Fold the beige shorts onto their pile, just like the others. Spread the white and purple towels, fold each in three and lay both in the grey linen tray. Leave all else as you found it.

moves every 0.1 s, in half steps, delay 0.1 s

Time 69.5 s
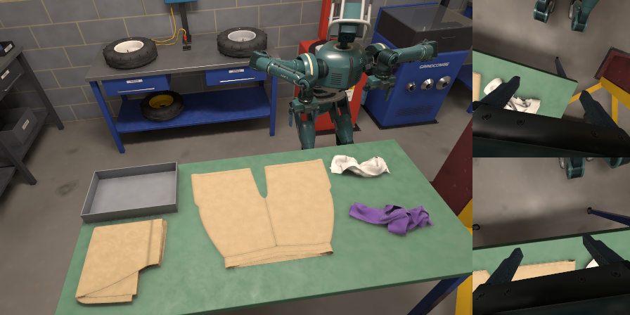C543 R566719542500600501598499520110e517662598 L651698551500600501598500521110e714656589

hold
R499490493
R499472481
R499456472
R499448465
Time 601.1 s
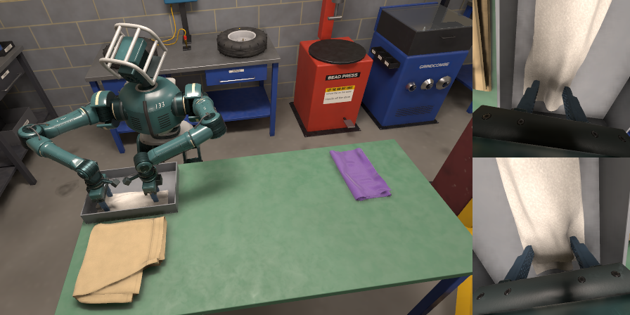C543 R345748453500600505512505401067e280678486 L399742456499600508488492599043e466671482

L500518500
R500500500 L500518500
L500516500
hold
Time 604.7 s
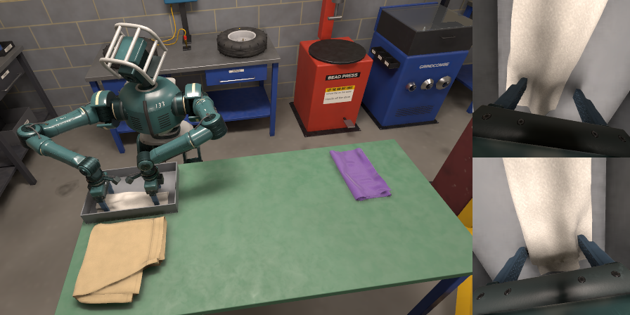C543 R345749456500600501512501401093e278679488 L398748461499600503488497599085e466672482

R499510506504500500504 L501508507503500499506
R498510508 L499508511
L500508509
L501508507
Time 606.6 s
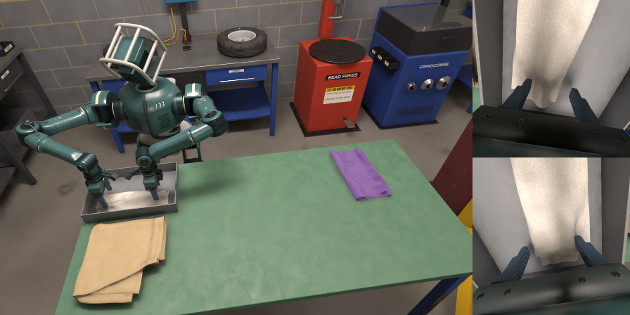C543 R344743457500600503512503401082e278677489 L398742461500600504487496599066e467669483

R502500488497500501497 L503498479498500499489
R500502491 L501502487498500499500
R500506496 L500506496
R501510498 L500512500
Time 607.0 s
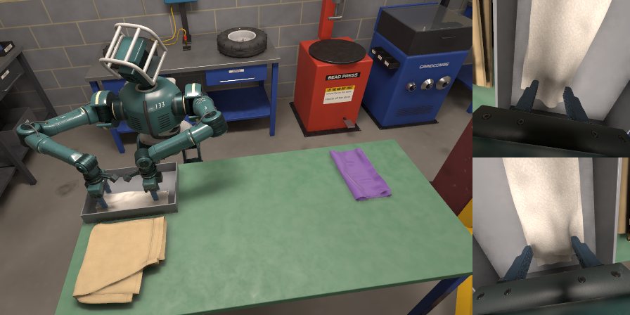C543 R345743454500600502512502401071e279677488 L399742457500600502488498599046e467669482

R500514500 L500516500
R500516500 L500520500
R500518500 L500520500
R500518500 L500518500
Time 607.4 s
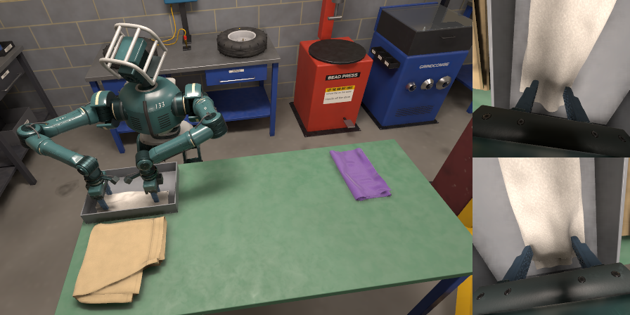C543 R345745454500600502512502401071e279678487 L399744457500600502488498599046e467671482

R500516500 L500516500
R500508500500500500497 L500510500
R500502500500500500508 L500504500
L500502500500500500497
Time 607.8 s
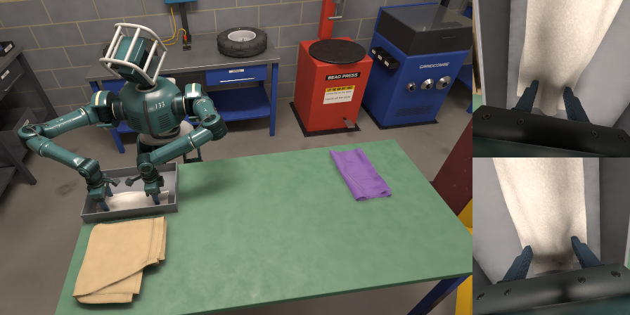C543 R345748454500600502512502401071e279679487 L399748457500600502488498599046e467672481

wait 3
R500504500 L500504500
R500508500 L500506500
L500508500500500500503
R499510502 L500510500
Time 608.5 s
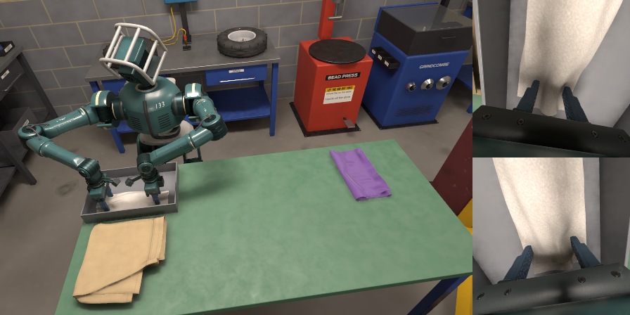C543 R345748454500600502512502401069e280679487 L399748457500600502488498599043e467673481

L500510500
R500512500 L501510498500500500497
hold
L500512500
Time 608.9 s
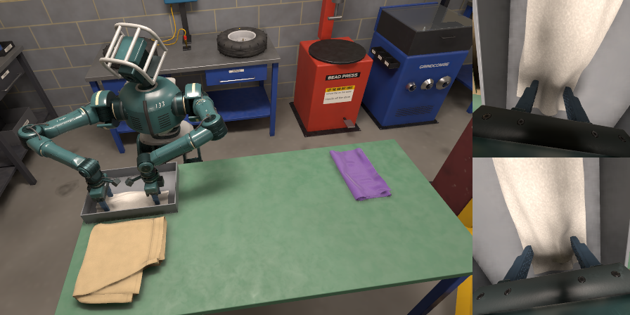C543 R345748454499600502512502401069e280679487 L399748457500600501488499599044e467673481

L500512500503500499500
hold
hold
L500510500502500501503
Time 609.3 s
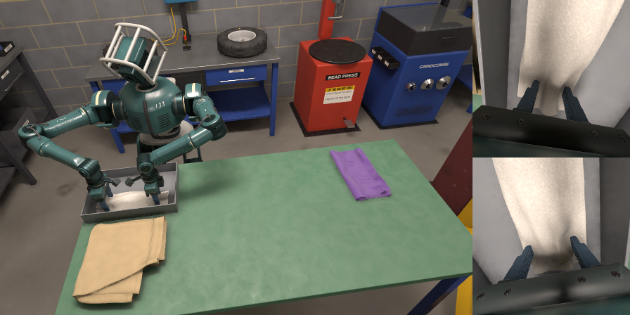C543 R345748454499600502512502401068e280679487 L399748457500600501488499599043e466673481

hold
L500510500502500501497
hold
hold
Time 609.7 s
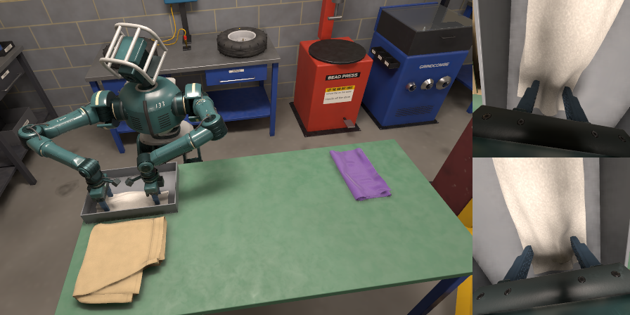C543 R345748454499600502512502401069e280679487 L399748457500600500488500599043e466673481

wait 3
L500512500503500499503
hold
hold
R499512502500500500504 L502512501502500501503
R498512504 L501512503
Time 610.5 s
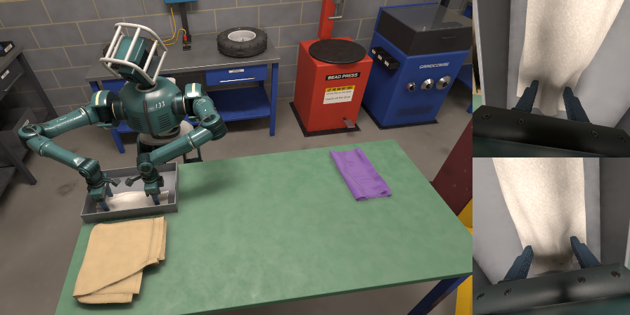C543 R345748454499600502512502401069e280679487 L399748457500600501488499599046e466673481

R498512504501500498507 L500510504503500499505
R499512506 L499512506
R499512506500500500511 L500512504502500501505
R499512506 L501510507504500502500
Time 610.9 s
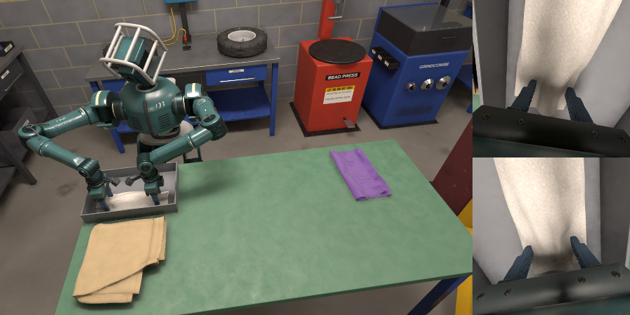C543 R345748454500600501512501401068e279679487 L399749458500600500488500599054e466672481

R497512505502500501508 L502512505504500500504
R497512505 L501512507
R497512505500500500504 L501512507503500499505
R498512508 L500512509
